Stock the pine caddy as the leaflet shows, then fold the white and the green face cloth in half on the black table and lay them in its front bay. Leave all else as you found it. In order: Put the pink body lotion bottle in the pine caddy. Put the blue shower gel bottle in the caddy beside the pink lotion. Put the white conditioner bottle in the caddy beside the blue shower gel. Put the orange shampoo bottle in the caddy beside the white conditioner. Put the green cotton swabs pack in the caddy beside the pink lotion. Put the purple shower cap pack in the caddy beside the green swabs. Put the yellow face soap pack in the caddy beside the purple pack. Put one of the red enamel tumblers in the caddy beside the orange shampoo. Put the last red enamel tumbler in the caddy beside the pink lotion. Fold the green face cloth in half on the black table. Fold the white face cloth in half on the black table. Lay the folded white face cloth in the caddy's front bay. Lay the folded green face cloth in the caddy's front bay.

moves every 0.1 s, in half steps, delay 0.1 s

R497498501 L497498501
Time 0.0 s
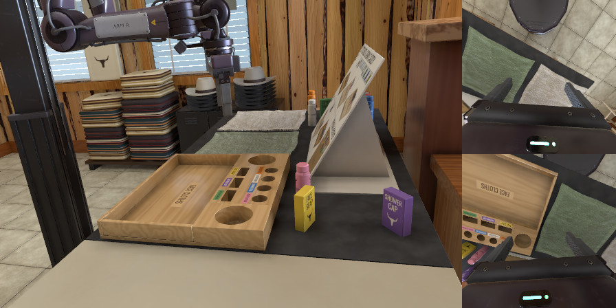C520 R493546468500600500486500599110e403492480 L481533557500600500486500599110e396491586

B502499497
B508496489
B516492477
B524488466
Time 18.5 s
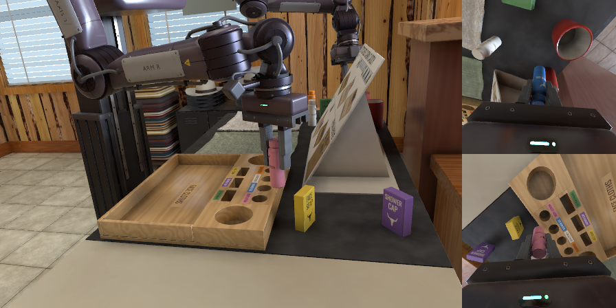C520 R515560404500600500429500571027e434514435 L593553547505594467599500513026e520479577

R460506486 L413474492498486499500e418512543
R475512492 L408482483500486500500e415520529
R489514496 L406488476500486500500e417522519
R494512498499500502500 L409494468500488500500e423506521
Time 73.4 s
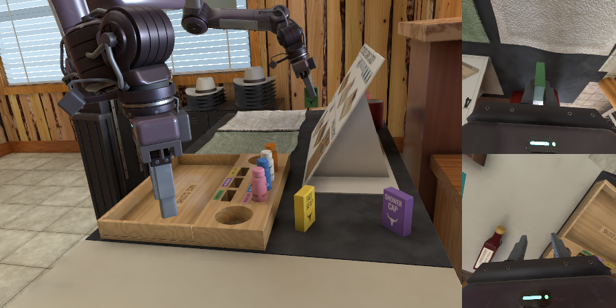C520 R474554361500600500466500594050e430515436 L562561557533594490530500595018e467487588

L435494420498536499500
L436496417500536500500
L439496416500534500500
L443496415500534500500
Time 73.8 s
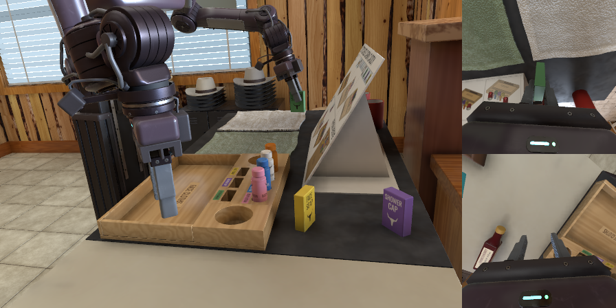C520 R474554361500600500466500594050e430515436 L550560542530594482552500585018e462486588

L447496410500534500500
L450496409500534500500
L452496410499534502500
L452496410497534501500
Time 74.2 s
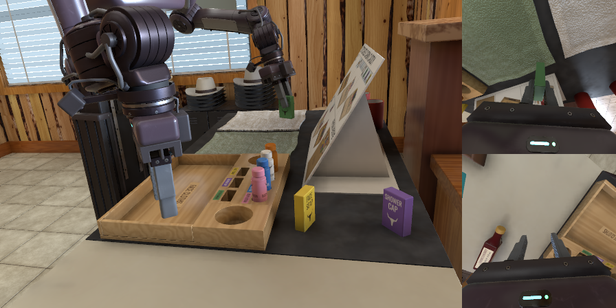C520 R474554361500600500466500594050e430515436 L538560522524594476572499569018e462487587

L452498410498534499500
L449498411500534500500
L449496411500534500500
L452496410500532500500
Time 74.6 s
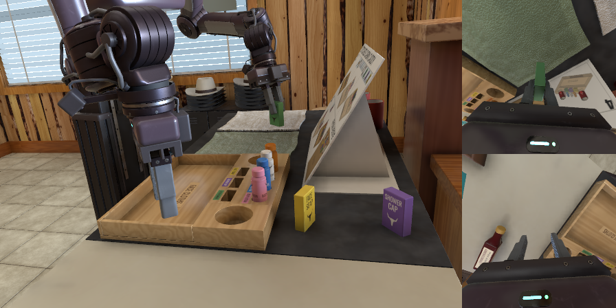C520 R474554361500600500466500594050e430515436 L526559499516594470589500545018e471494582

L454498409500530500500
L457498408500530500500
L459498408499528502500
L459498408499526502500
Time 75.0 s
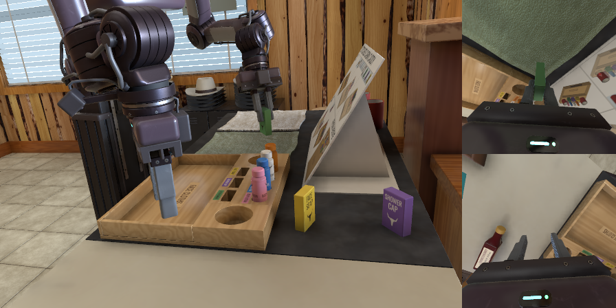C520 R474554361500600500466500594050e430515436 L517559481509594467597499525018e477502573

L461498407498524499500
L464500406498522499500
L466500407500520500500
L468498406500520500500
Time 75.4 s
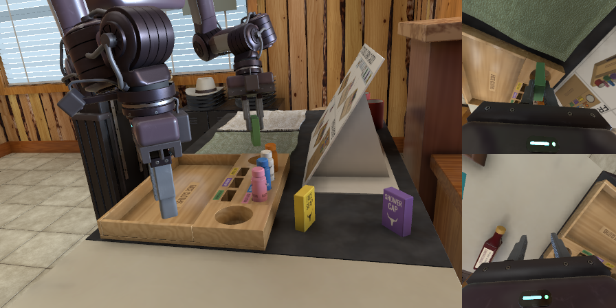C520 R474554361500600500466500594050e430515436 L509559460503594466600500507018e482511556

L468500406500520500500
L468500408499518502500
L468498408499518502500
L469498408498518499500
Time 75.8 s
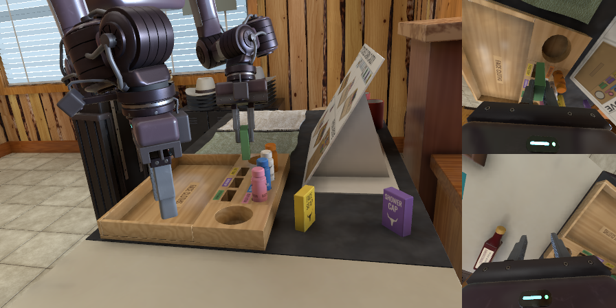C520 R474554361500600500466500594050e430515436 L501559436496594466599500490018e487515530

L473500416498516499500
L477500427500514500500
L480500441500512500500
L485500456498508499500
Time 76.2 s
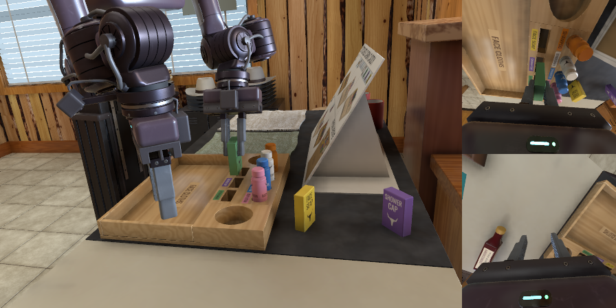C520 R474554361500600500466500594050e430515436 L496559419493594467598500479018e491513519

L489504468497504501500
L492506476497504501500
L495510479
L497510480
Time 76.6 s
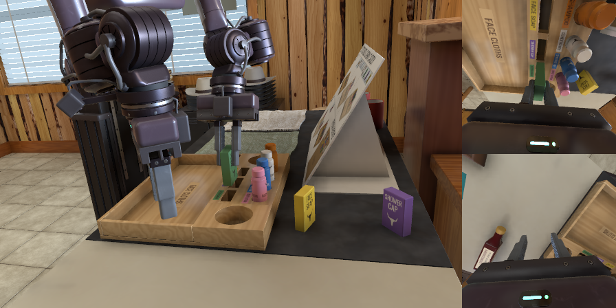C520 R474554361500600500466500594050e430515436 L494561410491594467597500474018e494511511

L498510484
L496508488
L498504495
hold
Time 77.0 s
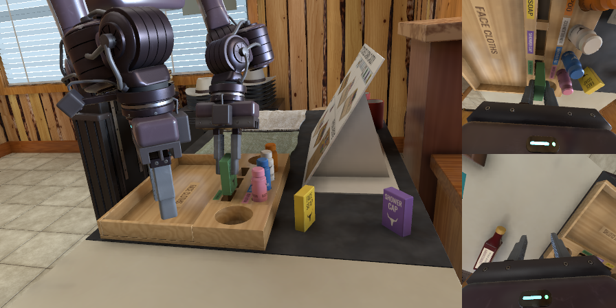C520 R474554361500600500466500594050e430515436 L493563406491594467597500474018e495510509

hold
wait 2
L500498504
L500498506
hold
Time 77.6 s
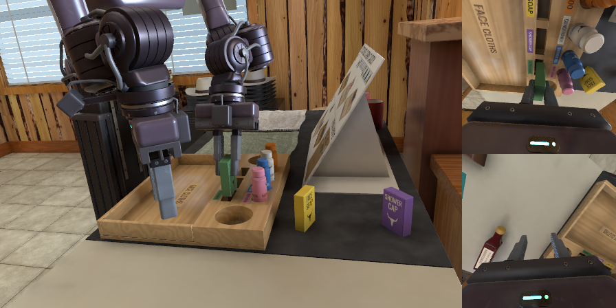C520 R474554361500600500466500594050e430515436 L493563406491594467597500474018e495510509

hold
hold
L497502501
L495506502
L496508505
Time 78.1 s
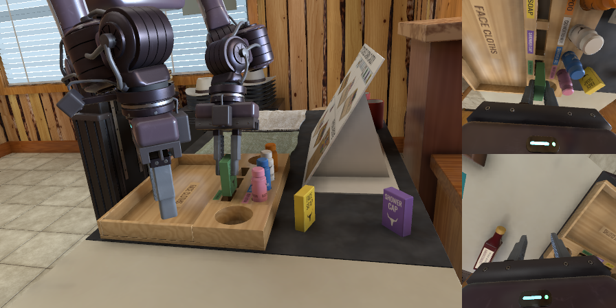C520 R474554361500600500466500594050e430515436 L493564407491594467597500474018e496510509

L499508504
L499506502
L499506502
L499508504
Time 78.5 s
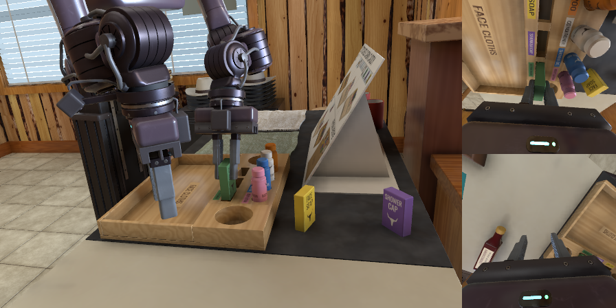C520 R474554361500600500466500594050e430515436 L493566407491594467597500474018e496510510

L500506504
L501502503
hold
hold
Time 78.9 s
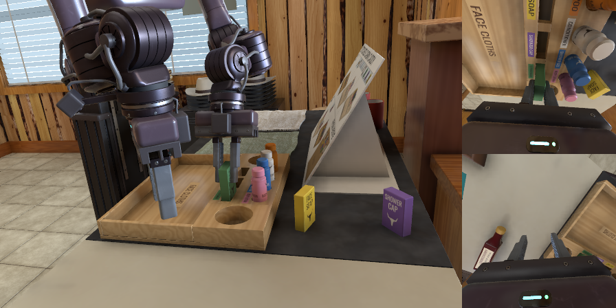C520 R474554361500600500466500594050e430515436 L493567407491594466597500474018e497510510

L499506504
L499514504
L500518504
L501518503
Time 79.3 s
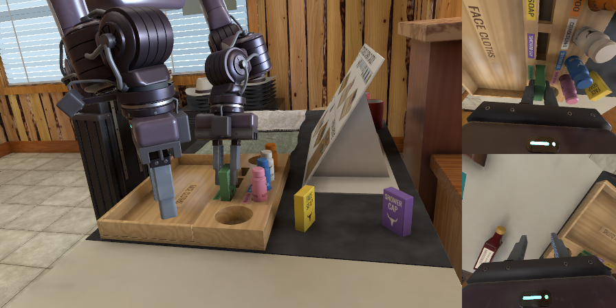C520 R474554361500600500466500594050e430515436 L493569407491594466597500474018e497510510

L499516504
L499512504
L499508504
hold
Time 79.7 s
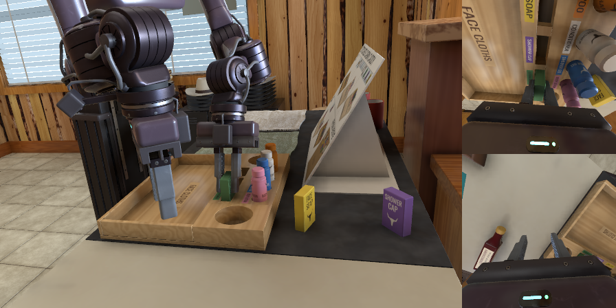C520 R474554361500600500466500594050e430515436 L493573407491594466597500474018e498510511

hold
L499500504501500498516
hold
hold
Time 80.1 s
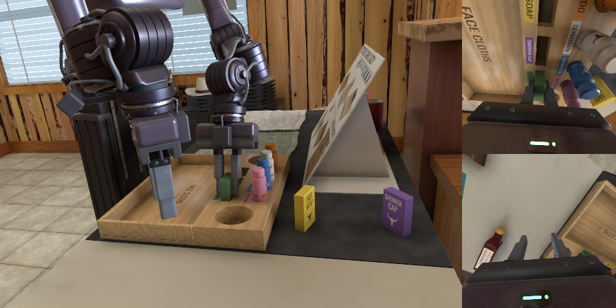C520 R474554361500600500466500594050e430515436 L493573407492594467597499474018e498510511

hold
hold
hold
hold
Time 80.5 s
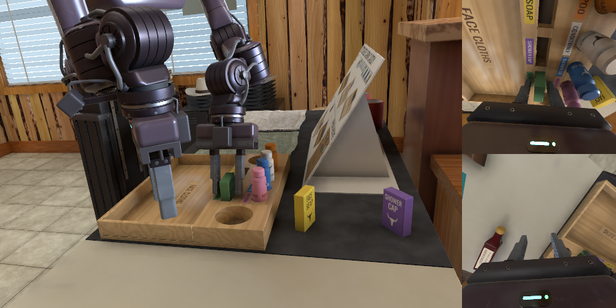C520 R474554361500600500466500594050e430515436 L493573407492594467597499474034e498510511

hold
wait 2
L499486502
L500474504
L500462506
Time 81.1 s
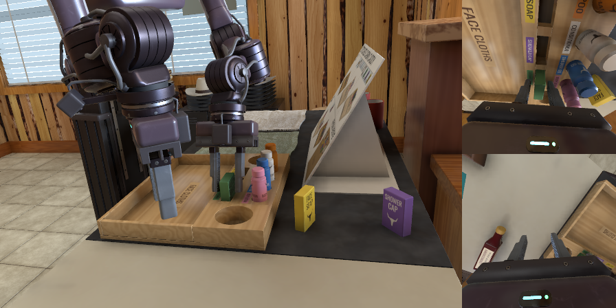C520 R474554361500600500466500594050e430515436 L493571407492594467597499474034e498510511

L499452508
L500450515500498500500
L506456528502496501504
L516470547500490500500
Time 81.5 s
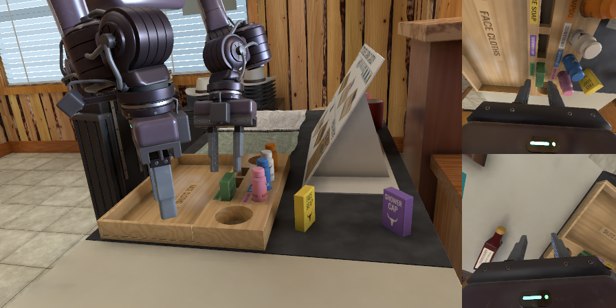C520 R474554361500600500466500594050e430515436 L493561410492594467597499475034e494511511

L523484567500486500508
L527492584500482500500
L531496592500480500504
L532498594500480500500
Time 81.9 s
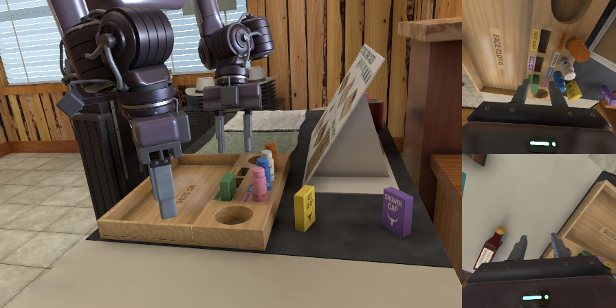C520 R474554361500600500466500594050e430515436 L498558425496594466599500487046e489514522

L534498595500480500504
R504498501498496499500 L533498597502480501500
R512498503497492501500 L531498596502478501504
R520500504497488501500 L532498594500478500500
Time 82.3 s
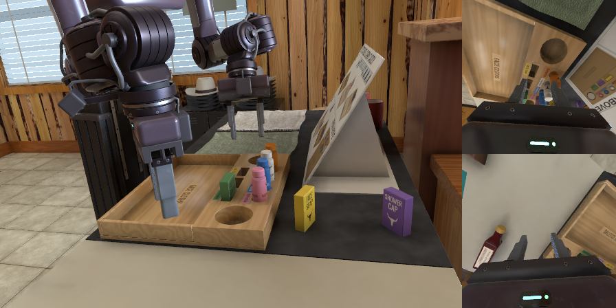C520 R475554361500600500463500593050e429515435 L507557449502594466600500505054e480514543

R528498505497482501500 L534498595500480500504
R536498506497476501500 L536498594500480500500e490478574
R543500506497474501497 L539498593500478500503
R549500506497470503500 L541496592500478500500
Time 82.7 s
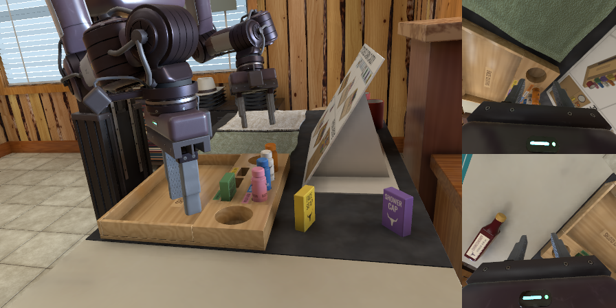C520 R483555362499600498448501586050e431515432 L515557469507594466598500521061e477509561

R554500506497466503500 L544496590500480500503
R554500506497466503500 L547498587500480500500
R555500507497466501500 L550496586500478500503
R554500506497466501500 L552496585500478500500e487474538
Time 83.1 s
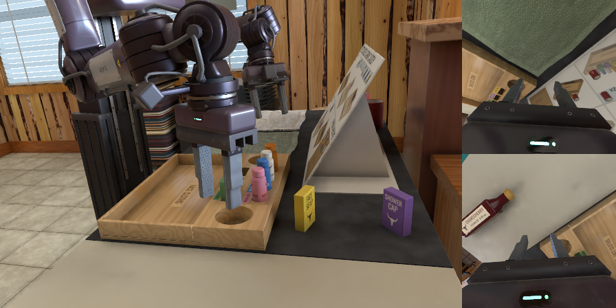C520 R494555363497600495430502571047e433514427 L524556486511594467594500534067e475503571

R554500506497466503497 L553496583500480500503e488476530
R554498506497466503500 L555496584503480499500e497474529
R554498506496466500500 L555496584503480499503e513462544
R555500507496466500500 L556496582500478500500e516462541
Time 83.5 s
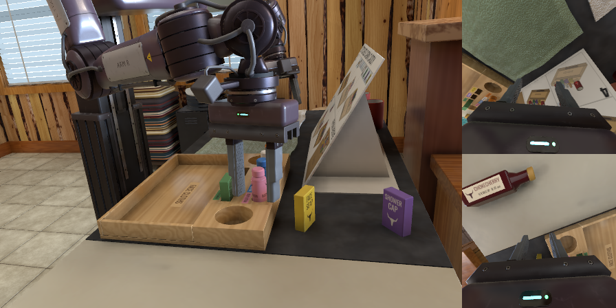C520 R508555364497600491412502548044e439511419 L538555508517594470586500550073e474494582

R556502509497466501500 L558496583500478500503
R558502510497466501500 L556496582500480500500
R560504511496466500497 L556496582501480498500
R561504513496468500500 L556494582501478498500
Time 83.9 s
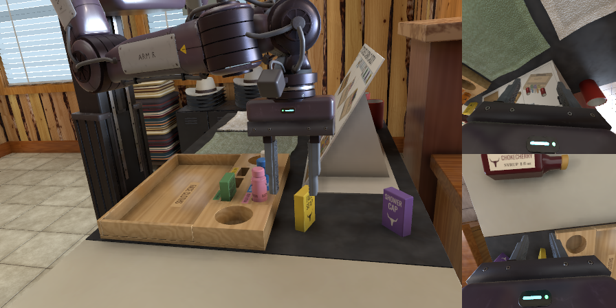C520 R520556366498599488403501526044e444509414 L550554524521594473579501562076e474490586

R564506519496468500500 L556494582500478500505
R569508521494466500500 L556496580500480500500
R572510524494466500500 L557496578501480498500
R578512531492466499500 L562496576503482499500
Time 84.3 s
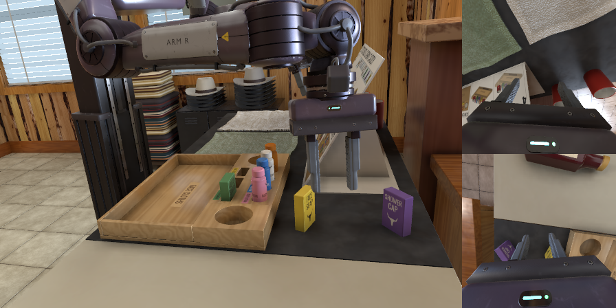C520 R537558371501598483400500497041e454501405 L565554544526594477566500575081e477488588

R580514536492468499500 L567498570502484501503
R576514536493470497500 L575502562500488500500
R568514533494472498500 L580504553500492500500
R556512526494478498500 L585506542501494498500
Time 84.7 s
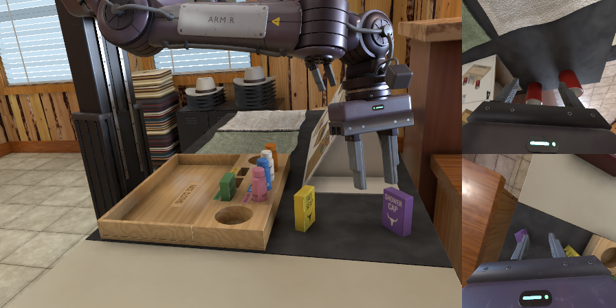C520 R553561378505597478403500476041e463493403 L579554557527594479559501581084e486486589

R543506521495484496500 L588508533
R528504515497488497500 L581506528
R516502508498492499500 L572504524
R505500504 L557506518
